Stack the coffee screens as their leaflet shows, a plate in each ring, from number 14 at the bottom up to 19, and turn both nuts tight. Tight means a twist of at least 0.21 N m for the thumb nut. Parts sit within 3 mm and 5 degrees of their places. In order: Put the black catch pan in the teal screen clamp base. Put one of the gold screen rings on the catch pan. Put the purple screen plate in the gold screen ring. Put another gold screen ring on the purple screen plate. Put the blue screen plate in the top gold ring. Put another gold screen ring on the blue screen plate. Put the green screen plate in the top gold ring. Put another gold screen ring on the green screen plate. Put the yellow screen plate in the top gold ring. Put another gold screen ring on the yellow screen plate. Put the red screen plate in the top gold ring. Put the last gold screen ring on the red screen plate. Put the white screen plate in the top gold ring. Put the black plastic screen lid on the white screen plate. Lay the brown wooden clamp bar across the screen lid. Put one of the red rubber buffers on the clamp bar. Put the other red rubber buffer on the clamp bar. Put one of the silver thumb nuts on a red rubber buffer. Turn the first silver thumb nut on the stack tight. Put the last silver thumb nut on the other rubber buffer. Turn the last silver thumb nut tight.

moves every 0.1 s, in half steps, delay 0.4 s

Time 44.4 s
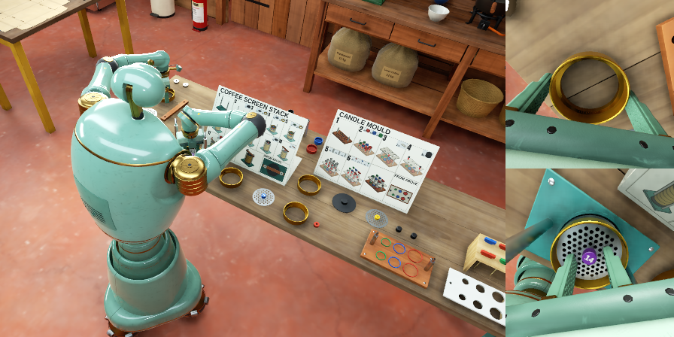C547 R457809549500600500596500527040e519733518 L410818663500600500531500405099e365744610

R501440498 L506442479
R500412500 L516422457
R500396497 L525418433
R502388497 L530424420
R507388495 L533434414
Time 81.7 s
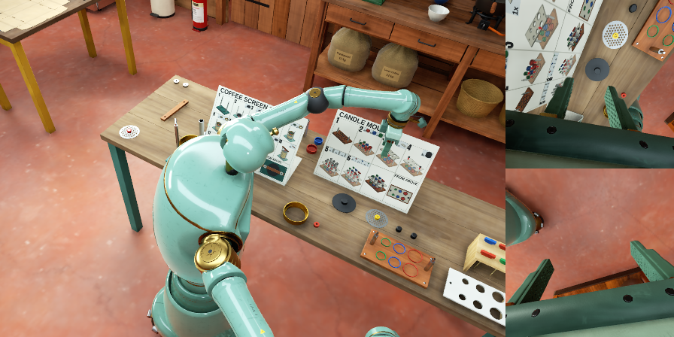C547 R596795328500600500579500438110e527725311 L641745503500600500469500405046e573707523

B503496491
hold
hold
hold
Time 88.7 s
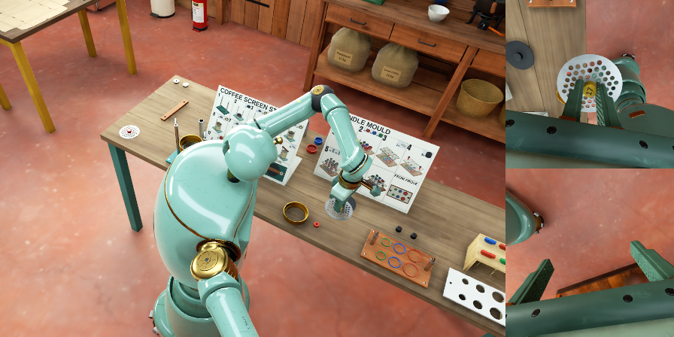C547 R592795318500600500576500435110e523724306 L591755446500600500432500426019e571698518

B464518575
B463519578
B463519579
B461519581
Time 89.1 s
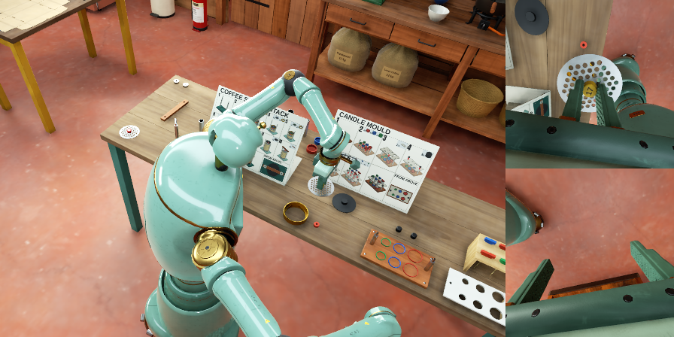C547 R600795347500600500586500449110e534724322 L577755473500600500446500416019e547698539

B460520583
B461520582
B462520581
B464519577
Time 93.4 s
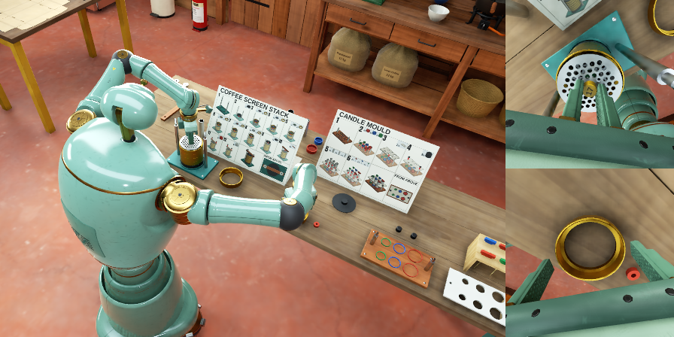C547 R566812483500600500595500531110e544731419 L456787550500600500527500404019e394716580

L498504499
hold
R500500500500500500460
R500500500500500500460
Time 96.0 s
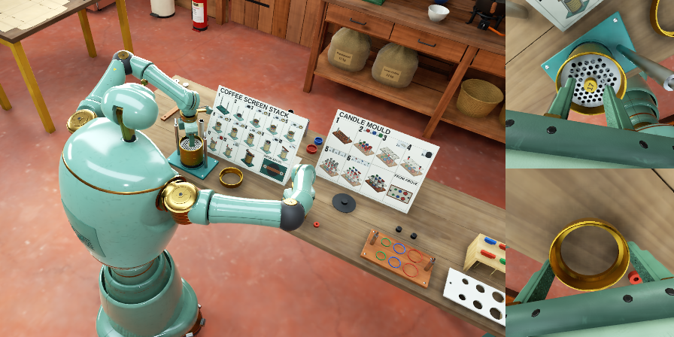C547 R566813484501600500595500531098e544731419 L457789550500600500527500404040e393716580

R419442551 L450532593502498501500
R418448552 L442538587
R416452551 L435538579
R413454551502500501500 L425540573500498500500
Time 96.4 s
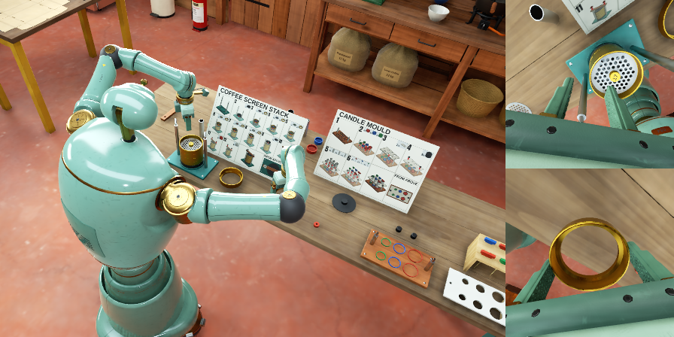C547 R553795491501600500595499530098e544723422 L451776564500600500527500404046e382712581

R416454551502502501500 L419540564
R415454553 L411540555
R415454553 L407538544
R416456551e473466570 L404538531502498501500
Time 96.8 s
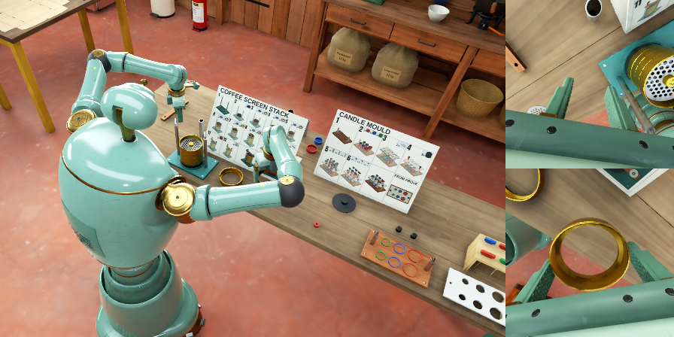C547 R537785501501600500595500530098e543717432 L441782581500600500528500404046e368720584

R416456551 L400538520
R413454551500502500500 L396540509
R413454551 L395538501
R416456551 L398538493500498500500
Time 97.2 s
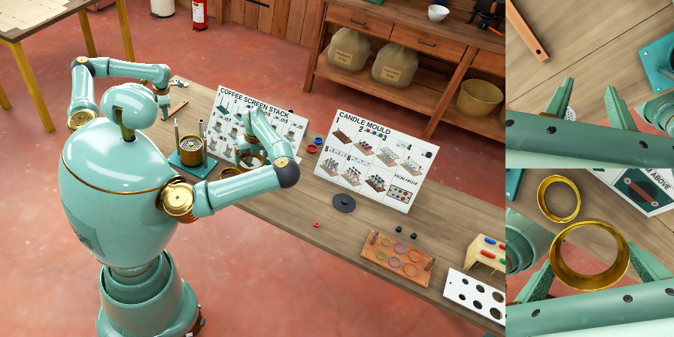C547 R519776512500600500596500529098e539712445 L423791594500600499529499404046e350728581

R416456551 L400538487
R416456551 L417532485
R416456551502502501500 L437524486
R416458551 L466512491
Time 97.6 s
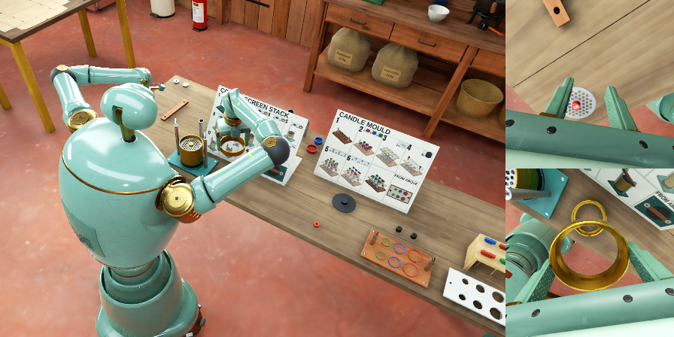C547 R498765524501600500596500528098e531705461 L399801597500600500529500404046e332734573

R416464551
R419484551
R422510548
R440550537503500500500
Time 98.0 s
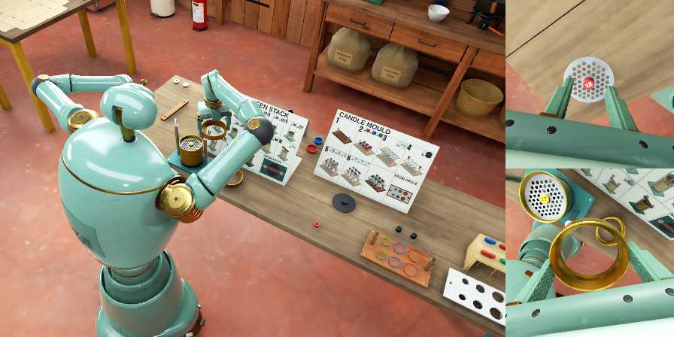C547 R482757534500600499596500528098e519699475 L382807595501600500530500405046e318738562

R463582524
R484600510 L501500498
R496604502
R501590498
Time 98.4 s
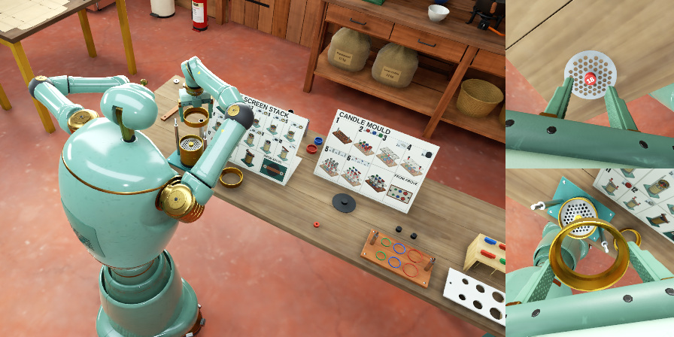C547 R464752545500600499596500527098e504698487 L379808594500600500530500405046e317738561

R501566498
R501536498
R500510497
hold
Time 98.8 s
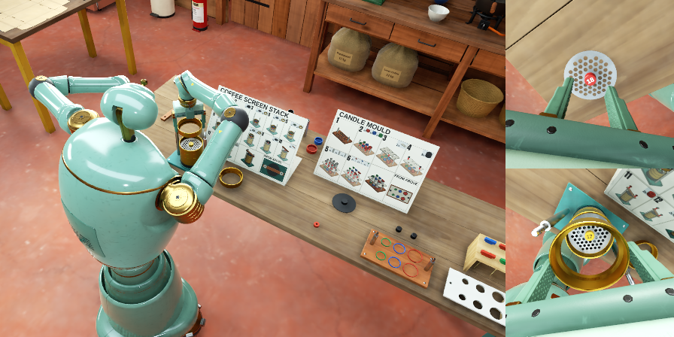C547 R457769549500600500596500527098e502709494 L379809594500600500530500405046e317738561

hold
hold
hold
hold
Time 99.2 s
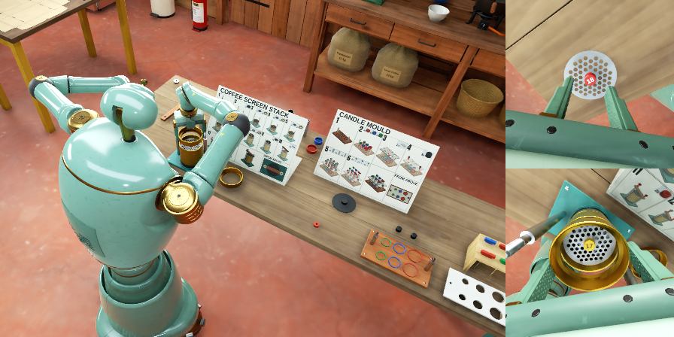C547 R457781549500600500596500527098e503714495 L379809594500600500530500405046e317738561

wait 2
R500516497 L498520496
R498534496 L498540493
R500536497 L498544496
R501526498 L498536499
R500512497 L500522500
L500510497
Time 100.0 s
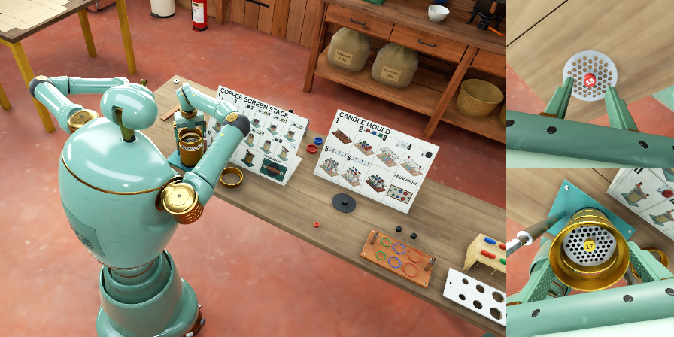C547 R457782549500600500596500527098e504715495 L379810594500600500530500405046e317738561

hold
hold
L500498500
L500498500500500500460
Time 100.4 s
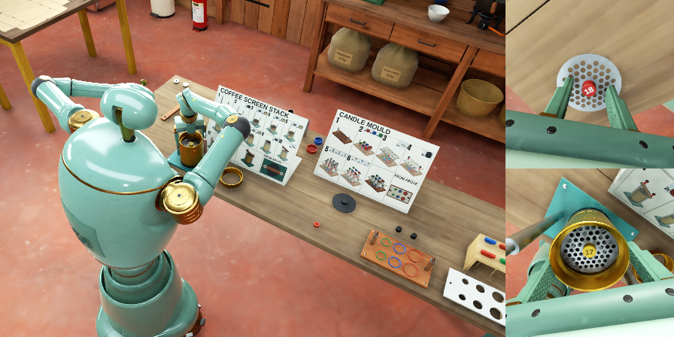C547 R457788549500600500596500527098e504718496 L379818593500600500530500405046e319739563

L500498500500500500460
L500500500500500500460
L500500500500500500481
hold
hold
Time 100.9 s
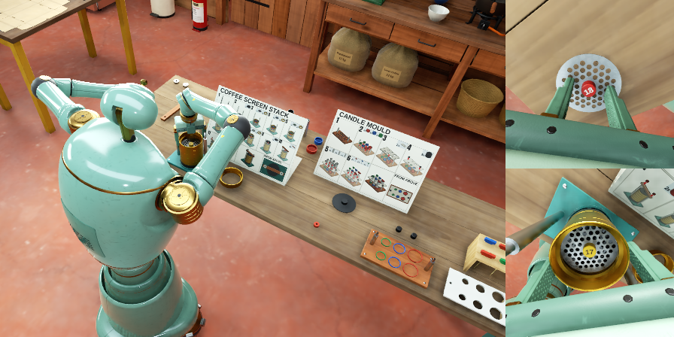C547 R457788549500600500596500527098e504718496 L379819593500600500530500405028e319739563

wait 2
R498506499500500500514
hold
R500504500
hold
R501482498 L501484498
R502456497 L502456497
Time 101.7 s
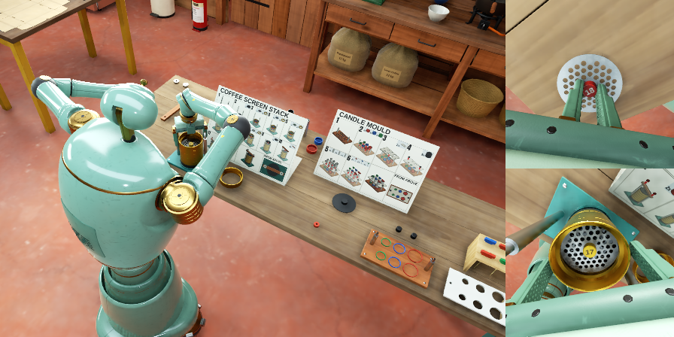C547 R457788549500600500596500527110e504718496 L379819593500600500530500405019e319739563

R511430493 L509428495
R523416487 L517410488
R541424477 L530400481
R561454464 L543400475
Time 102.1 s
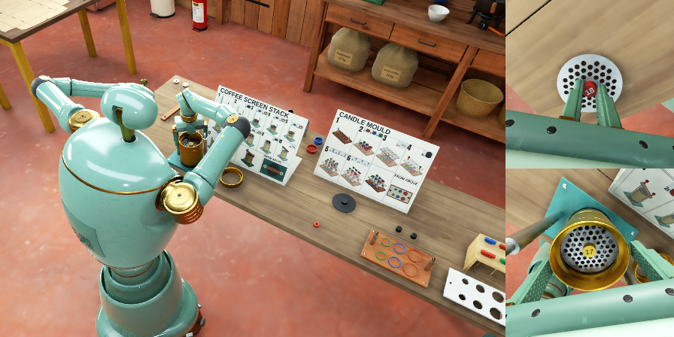C547 R457788549500600500596500527110e504718496 L379818593500600500530500405019e319739562

R576496458497498500500 L553410468
R584528455 L561416464
R583550453500498500500 L568422459e552468544
R578560457500496500500 L573428456e561460546
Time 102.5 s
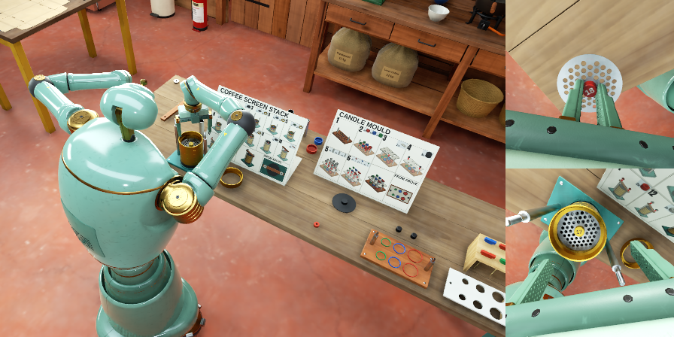C547 R464771545500600501596500527110e507708490 L384797590501600500530500405019e317737561

R572568457 L578434452e571454546
R568574462 L578444452500502500500e574456538
R562578467500498500500 L581446452e581448533
R553584468 L585450450
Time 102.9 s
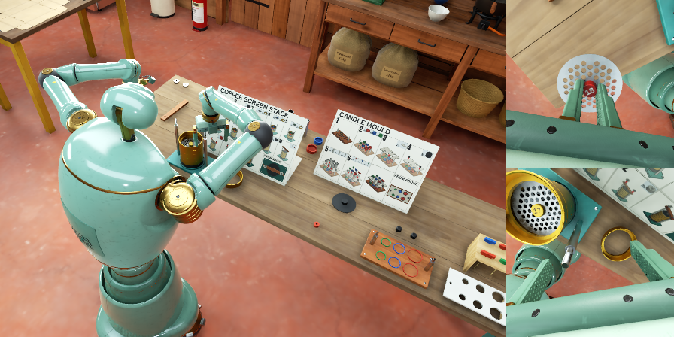C547 R481777536500600501596500529110e521709479 L397779583500600500530500405019e325733568

R540582475 L588452447
R522570485 L587456449498502499500
R511548493 L587454449
R502520497 L587456449
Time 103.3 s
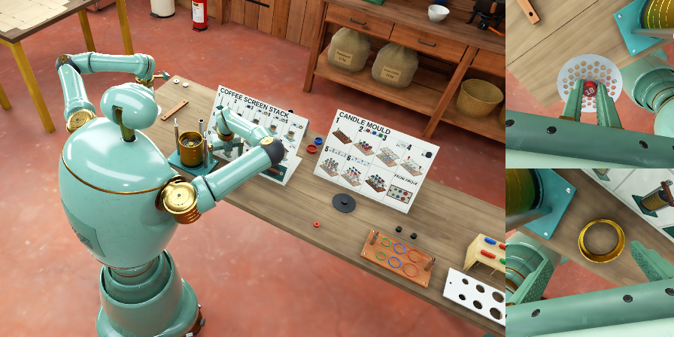C547 R495794529499600500595500531110e531718470 L415767573500600501529501404019e341722577

L588462447500502497500
R498500499 L589476445
L582504450
L569540461
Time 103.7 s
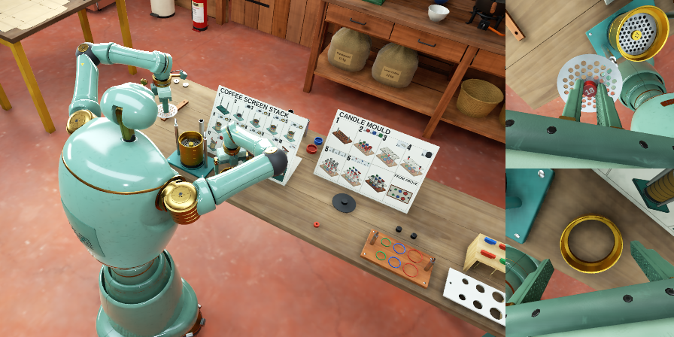C547 R500807526500600500595500531110e534726468 L433757563499600500528500404019e362711580

L547574473498502499500
L523594487
L509596495
L501582498500500497500
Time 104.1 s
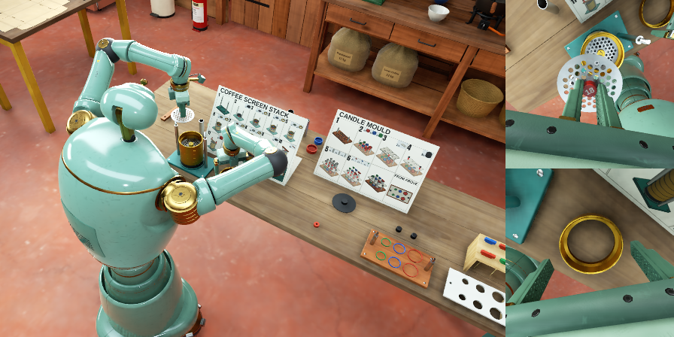C547 R500807526500600500595500531110e534727468 L450754553499600501528501404019e383703578

L498552499
L498524499
L498504499
hold
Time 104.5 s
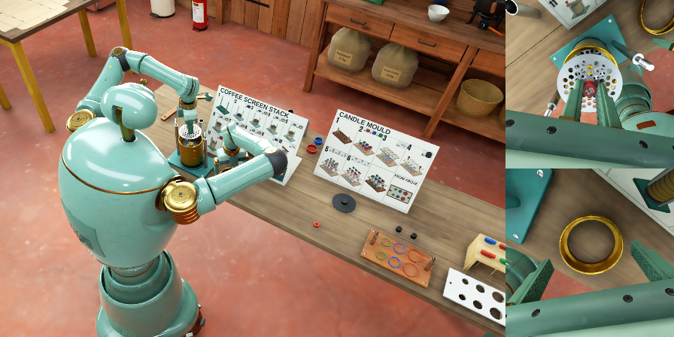C547 R500807526500600500595500531110e534727468 L456772550499600500527500404019e392713580

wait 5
R500520500 L500512500
R501540498 L500524500
R501546498 L500528500
R500536500 L501526498
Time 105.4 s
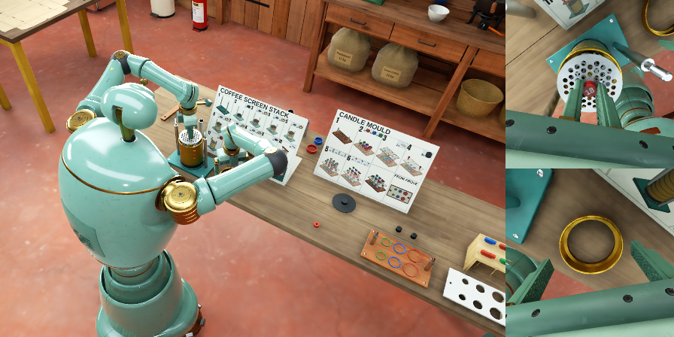C547 R500807526500600500595500531110e534727468 L456779550500600500527500404019e392717581

R498522499 L500524497
R500510500 L498520499
R500502500 L498512499
hold
